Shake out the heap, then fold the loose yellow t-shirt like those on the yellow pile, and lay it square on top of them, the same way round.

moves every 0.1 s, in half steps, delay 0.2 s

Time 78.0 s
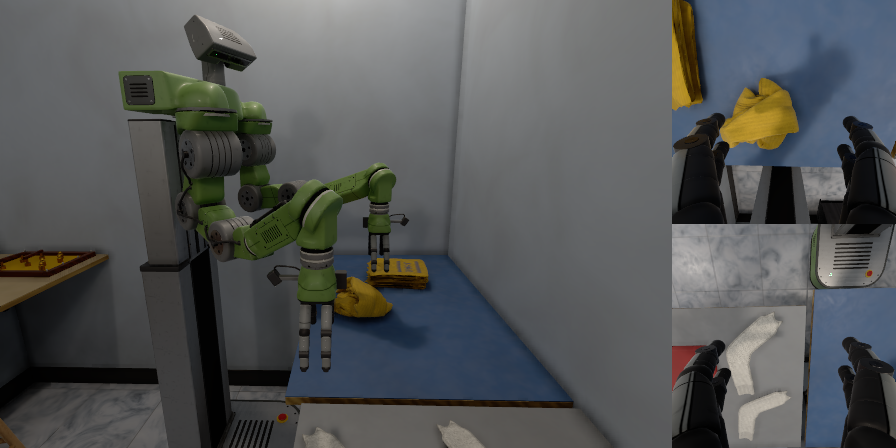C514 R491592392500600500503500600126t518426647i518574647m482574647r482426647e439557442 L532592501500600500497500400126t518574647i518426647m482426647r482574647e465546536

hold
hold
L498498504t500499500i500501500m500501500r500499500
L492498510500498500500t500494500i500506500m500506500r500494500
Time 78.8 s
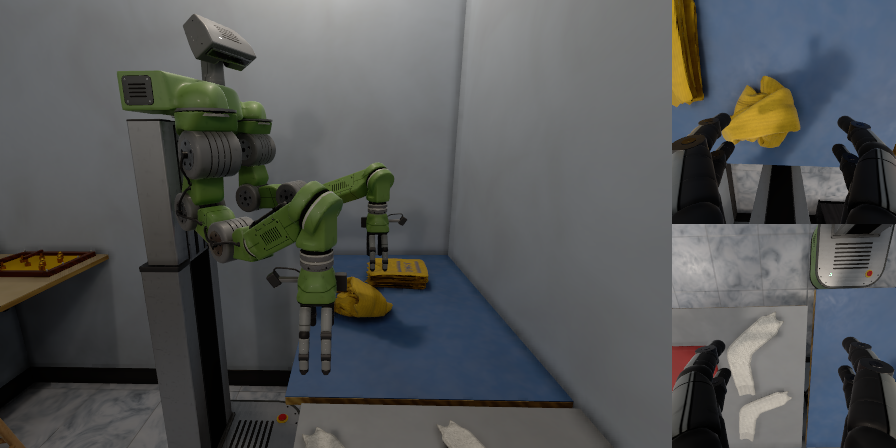C514 R491592392500600500503500600126t518426647i518574647m482574647r482426647e439557442 L530592505500600500500500400110t518563647i518437647m482437647r482563647e462547538

L458510565500484500500t500495500i500511500m500511500r500489500
L458512565500482502500t500495500i500511500m500511500r500489500
L458516565502480502500t500494500i500511500m500511500r500489500
L458520563502480502500t500493500i500511500m500511500r500489500
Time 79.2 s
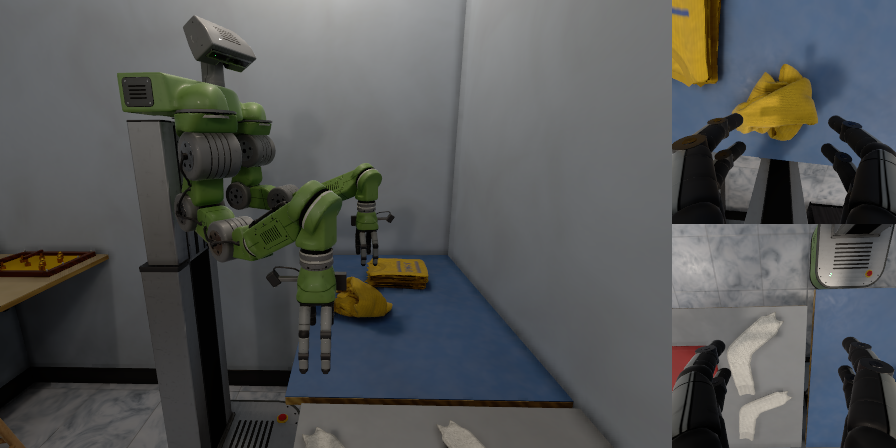C514 R491592392500600500503500600126t518426647i518574647m482574647r482426647e439556442 L522593518500600499512499401091t518556647i518449647m482449647r482551647e452551545

L458524561500480500500t500492500i500511500m500511500r500489500
L460528561500478500500t500491500i500505500m500505500r500495500
L460532561502476502500t500491500i500505500m500505500r500495500
L462538557502476502500t500491500i500504500m500504500r500496500
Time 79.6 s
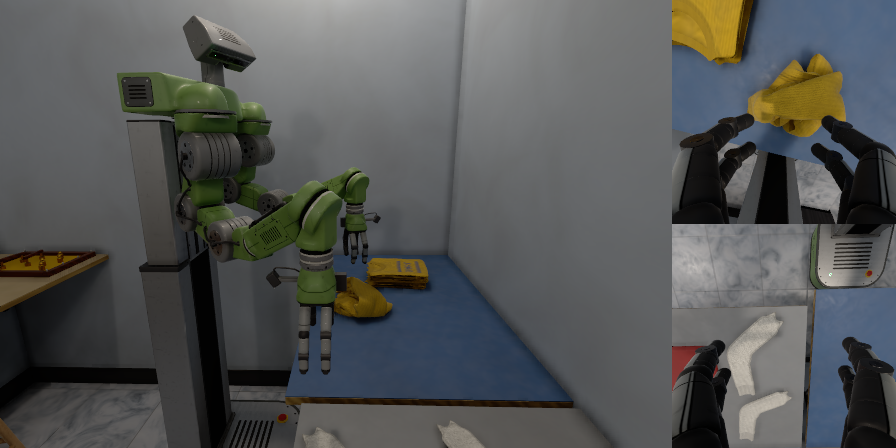C514 R491592392500600500503500600126t518426647i518574647m482574647r482426647e439556442 L513598530501600499527499404070t518547647i518461647m482461647r482539647e442557551

L464546551500478500500t500496500i500501500m500501500r500499500
L471554543500484500500t500489498i500521496m500521496r500479496
L475562535502488500500t500498500i500501500m500501500r500499500
L481560525502490500500t500490498i500513497m500513497r500487497
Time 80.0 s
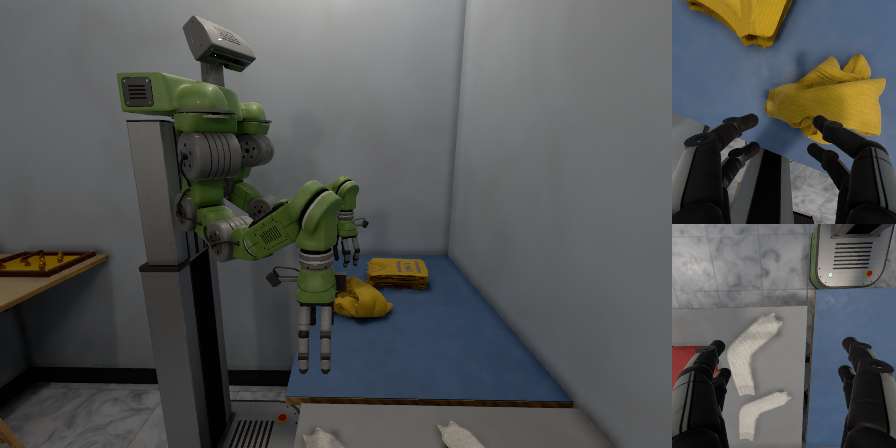C514 R491592392500600500503500600126t518426647i518574647m482574647r482426647e439556442 L506608541500600499542499409056t518538647i518466647m482466647r482534647e432563554

L485554518500494500500t500501500i500491501m500491501r500509501
L492542512500496500500
L494530508500496500500t500504501
L496514504
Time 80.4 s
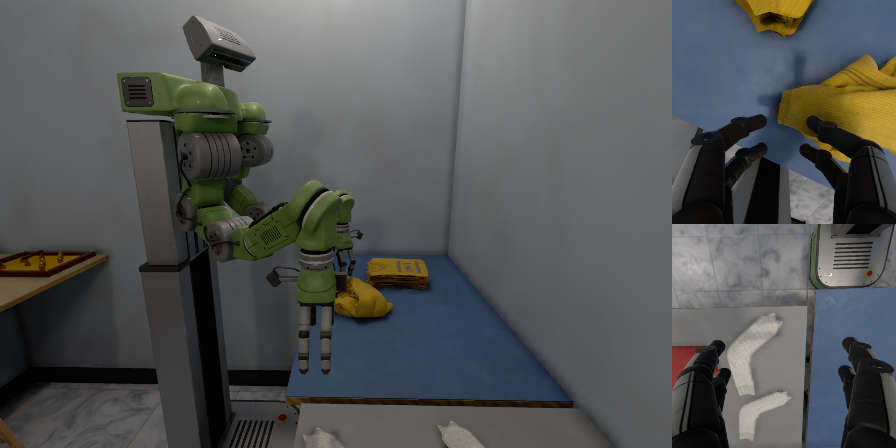C514 R491592392500600500503500600126t518426647i518574647m482574647r482426647e439556442 L504619545500600500547500412049t518534646i518469646m482469646r482531646e428568555

hold
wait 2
L498500502
L498510500
L500528498
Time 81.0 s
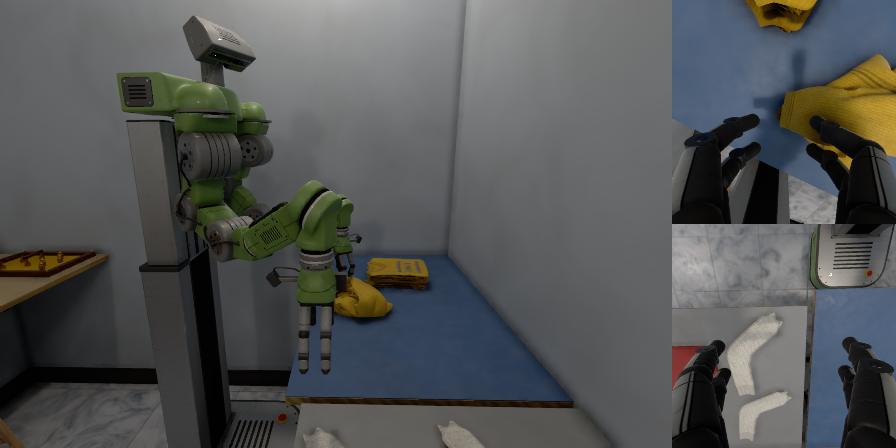C514 R491592392500600500503500600126t518426647i518574647m482574647r482426647e439556442 L503621546500600500548500412055t518536647i518465646m482465646r482535646e427569555

L500540498
L500544498
L500542496
L500538496
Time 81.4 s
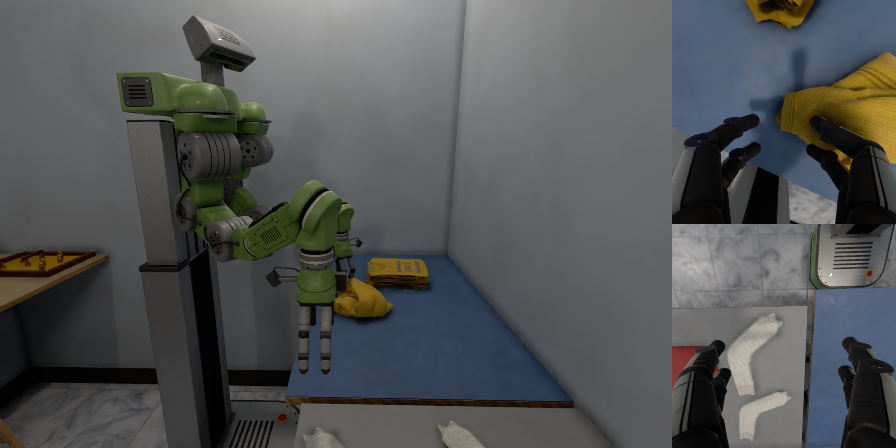C514 R491592392500600500503500600126t518426647i518574647m482574647r482426647e439556442 L504628545500600500548500412055t518536647i518465646m482465646r482535646e428572555

L500530498
L498522500
L498512500
L498506502
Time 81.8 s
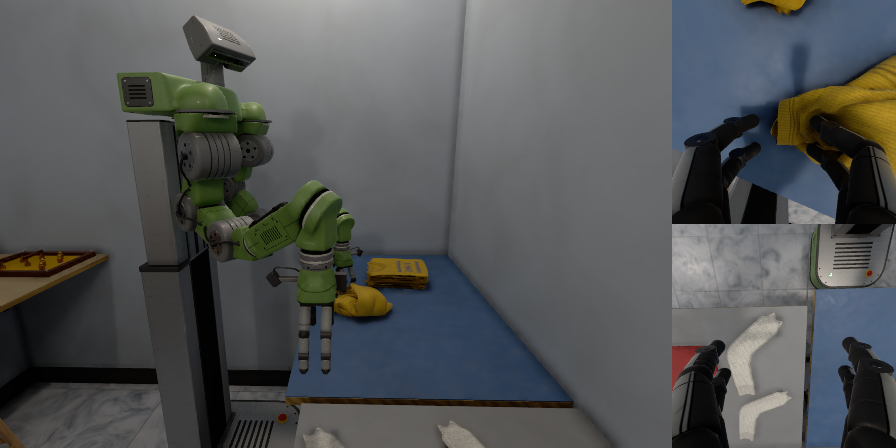C514 R491592392500600500503500600126t518426647i518574647m482574647r482426647e439556442 L504635544500600500548500412055t518536646i518465646m482465646r482535646e428575555

hold
hold
hold
hold
